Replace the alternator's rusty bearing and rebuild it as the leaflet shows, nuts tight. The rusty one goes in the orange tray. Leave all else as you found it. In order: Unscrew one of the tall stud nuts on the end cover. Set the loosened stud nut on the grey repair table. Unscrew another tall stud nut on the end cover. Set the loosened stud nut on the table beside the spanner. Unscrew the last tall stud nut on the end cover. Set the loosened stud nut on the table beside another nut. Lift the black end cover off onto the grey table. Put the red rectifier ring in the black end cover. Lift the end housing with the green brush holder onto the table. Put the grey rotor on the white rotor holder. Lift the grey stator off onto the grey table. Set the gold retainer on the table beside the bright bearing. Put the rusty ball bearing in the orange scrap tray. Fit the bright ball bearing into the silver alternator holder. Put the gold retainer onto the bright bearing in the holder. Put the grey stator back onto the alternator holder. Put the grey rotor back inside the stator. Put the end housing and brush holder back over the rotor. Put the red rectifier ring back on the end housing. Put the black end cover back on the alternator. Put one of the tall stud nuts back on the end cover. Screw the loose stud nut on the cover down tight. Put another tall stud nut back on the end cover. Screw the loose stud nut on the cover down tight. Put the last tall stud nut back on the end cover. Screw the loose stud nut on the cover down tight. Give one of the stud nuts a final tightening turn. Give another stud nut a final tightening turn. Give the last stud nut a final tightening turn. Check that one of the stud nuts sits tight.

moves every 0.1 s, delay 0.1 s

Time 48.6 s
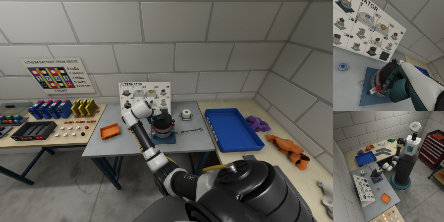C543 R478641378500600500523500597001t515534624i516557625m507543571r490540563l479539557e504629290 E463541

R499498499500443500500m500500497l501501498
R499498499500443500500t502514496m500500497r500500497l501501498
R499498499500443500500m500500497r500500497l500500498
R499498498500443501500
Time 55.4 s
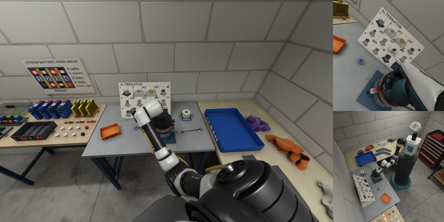C543 R478641378499600500508500600007t514531624i515563625m507543571r490541561l478539556e508630291 E463541

R500498498501545499500r500501503
R500498498501531499500m500500502r500500502l501500502
R500498498500515499500r500500502
hold
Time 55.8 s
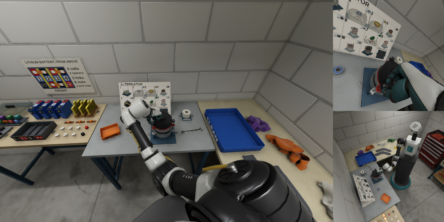C543 R478641378500600501551500586007t515531624i515563625m507543574r490541565l479539559e499626291 E463541

R500498499
R499498499r500499501
Rt500505500i500496500
hold
R500499499500499500500t500505500i501495500
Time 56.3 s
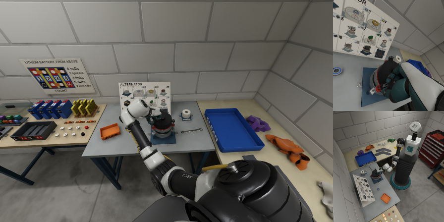C543 R478641378500600500552500586004t515533625i515561625m507543574r490540566l479539559e499626292 E463541

Rt500499500i501495500
R500498499500497500500t500504499i500497499
R500498499500490500500t501510497i501493497m500500498r500501498l500500499
R500499498500481500500t501516495i502489495m500500497r500500497l500500497
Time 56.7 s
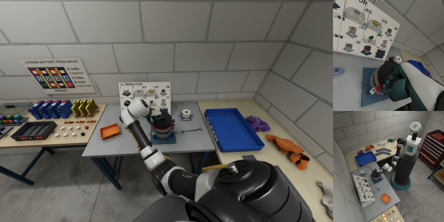C543 R478641378500600500549500587002t515533625i516558626m507543574r490540566l479539559e500627292 E463541

R500498499500467500500t501516494i502488495m500500497r500500497
R500498499500456500500i502488496m500500497r500500497l501501497
R500498499501451500500t501515495m500500497r500500497
R499498499501449500500m500500497r500500497l501501498
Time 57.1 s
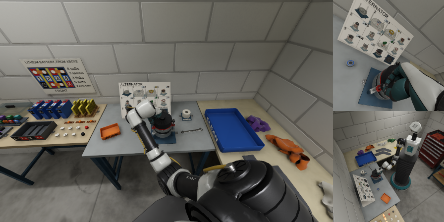C543 R478641378500600500502500600001t515535624i516558625m507544570r490540562l479540556e511631291 E463541

R499498500500448500500m500500497r500500497l500500498
R499498500500448500500
R499498499500448501500m500500497r500501497l500500498
R499498499500449501500
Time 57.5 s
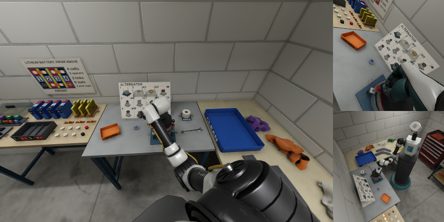C543 R477641378501600501436500576001t515535624i516558625m507544567r490540559l479540553e528630301 E463541

R499498499499456501500t502514495i502487495m500500497l500501498
R499497499499466501500
R499496499499479500500m500501498r500501499
R499495499500491500500
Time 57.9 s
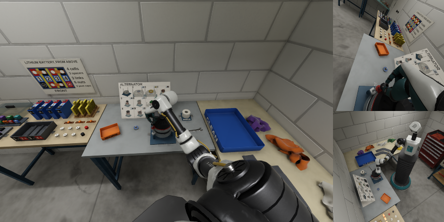C543 R477641378500600500405500530001t515535624i516558625m507544564r490541557l478541551e535623309 E463541

hold
Rr499501499
hold
hold
R500489498
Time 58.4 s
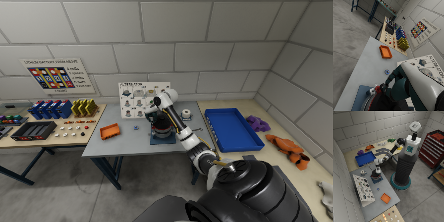C543 R477640378500600501404500526001t515535624i516558625m507545563r490542556l478541551e535623310 E463541

R503480497500499500500
R511476495500497500500
R523482492500496500500
R536494489500494500500
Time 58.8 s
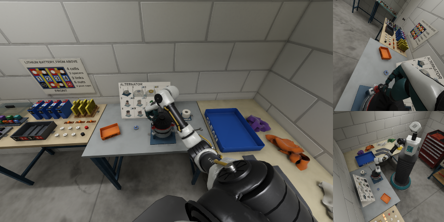C543 R480633377500600500403500524001t515535624i516558625m507545563r490542556l478541551e542620312 E463541

R546507486500491500500
R549518485500489500500
R547525485499488500500
R544530485499487500500
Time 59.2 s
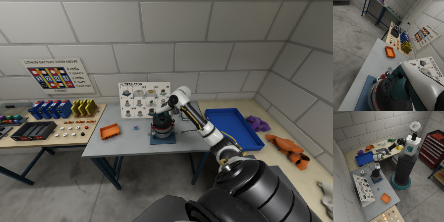C543 R498638372500600501401500512001t515535624i516558625m507545563r490542556l478541551e570611310 E463541

R541533487500487500500
R538536488500487500500
R536540489500487500500
R532544491500488500500
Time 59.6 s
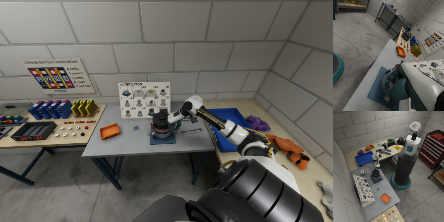C543 R514652367500600501400500493001t515535624i516558625m507545563r490542556l478541551e584601306 E463541

R527546492500489500500
R519547493500491500500t503514495r500501500
R512545495500493500500
R505536497
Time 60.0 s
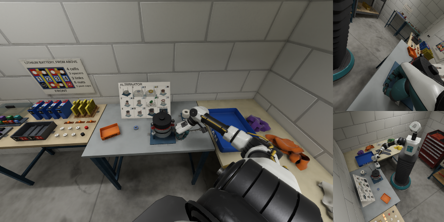C543 R524671364500600501402500479001t515535624i516558625m507545563r490543556l478541551e581609302 E463541

R501525499
R499516500
R499512500
R499506499
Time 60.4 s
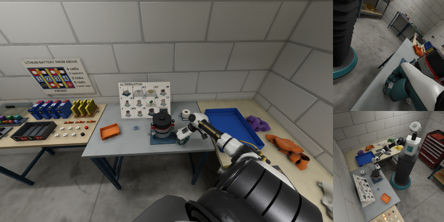C543 R525682364500600500403500477001t516535624i516558625m507545563r490543556l478541551e575615301 E463541

hold
hold
Rt501511497i501490497
Rt500504499i500497499
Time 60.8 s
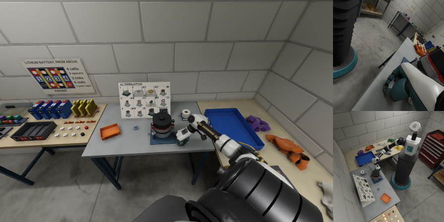C543 R525683364500600500403500477001t516535624i516558625m507545563r490543556l478541551e575615301 E463541

Rt500499500i500501500
Rt500497500i500503500
Rt500496500i500503500
hold
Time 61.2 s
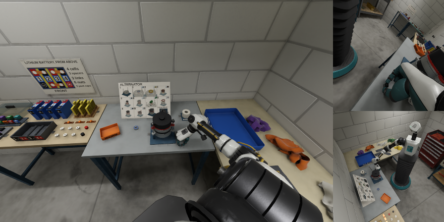C543 R525683364500600500403500477005t516532624i516561625m507545563r490543556l478541551e575615300 E463541

Rm500500502r500499502l500499501
Ri500501500m500497504r500500504l501497503
R500497500t500499500m500499507r500499504l501498505
R500488500i500501500m500500504l500499503
